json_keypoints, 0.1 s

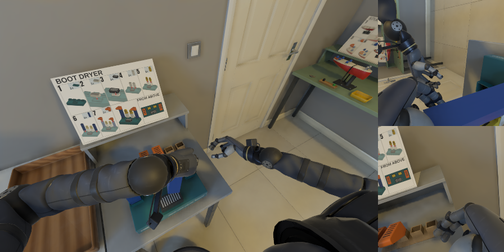R 452 -249 191, 22 78 -58, 96 -28 0, 28, tips 15 25 125, 24 68 126, 6 68 125, -10 40 66, -22 39 60. L 390 -79 293, 69 8 -72, 15 96 25, 38, tips 18 -22 126, 20 -75 125, 3 -75 125, -10 -40 66, -22 -39 60. Base. Camera 126 -26 750, 65 -23 -73, -33 -94 0
{"right": {"points": [424.9, -343.2, 260.3, 429.0, -242.6, 190.8, 474.8, -255.9, 190.7], "thumb": [14.9, 25.3, 124.6], "index": [23.5, 68.2, 125.9], "middle": [5.9, 67.9, 125.4], "ring": [-10.1, 40.2, 66.4], "little": [-21.6, 39.3, 60.1]}, "left": {"points": [307.4, -88.4, 379.1, 394.7, -50.9, 300.1, 385.8, -106.8, 285.4], "thumb": [18.1, -21.7, 125.8], "index": [20.4, -75.4, 125.4], "middle": [2.7, -74.9, 125.3], "ring": [-9.9, -40.1, 66.3], "little": [-21.6, -39.2, 60.1]}, "base": [0.0, 0.0, 0.000]}

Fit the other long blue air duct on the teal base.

{"right": {"points": [424.9, -343.2, 260.3, 428.7, -242.5, 190.9, 474.9, -255.9, 190.7], "thumb": [14.8, 25.5, 124.6], "index": [22.9, 67.8, 125.9], "middle": [6.1, 67.3, 125.4], "ring": [-10.2, 40.2, 66.5], "little": [-20.9, 39.4, 59.3]}, "left": {"points": [327.9, -113.0, 386.1, 410.8, -79.4, 303.1, 411.8, -123.1, 298.1], "thumb": [18.6, -40.9, 121.9], "index": [20.4, -63.2, 123.0], "middle": [3.2, -67.7, 123.5], "ring": [-9.9, -40.1, 66.4], "little": [-21.4, -39.3, 60.2]}}
